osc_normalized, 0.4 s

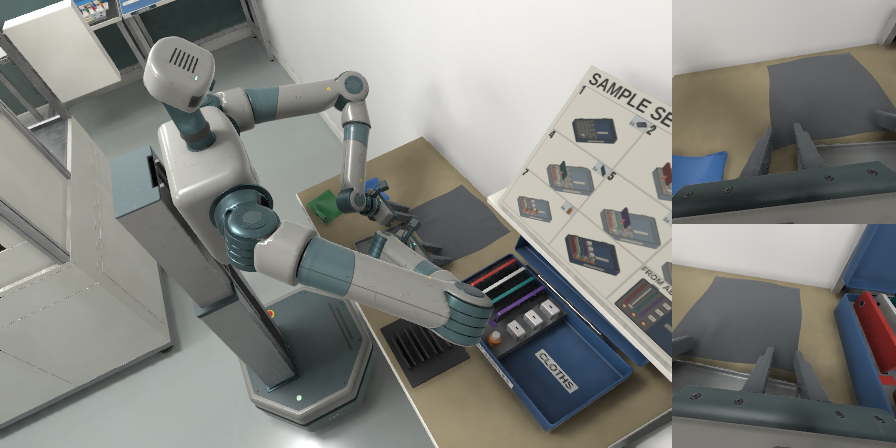R 539 -220 18, 71 1 -71, 1 -100 0, 38. L 536 -26 18, 71 0 -70, 1 -100 1, 37. Base. Camera 135 -803 1078, 12 63 -77, 90 -40 -18

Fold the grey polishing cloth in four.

[-0.002, 0.022, -0.002, 0.003, -0.009, 0.000, 0.65, 0.000, -0.025, 0.000, 0.008, 0.006, -0.001, 0.66, 0.000, 0.000, 0.000]
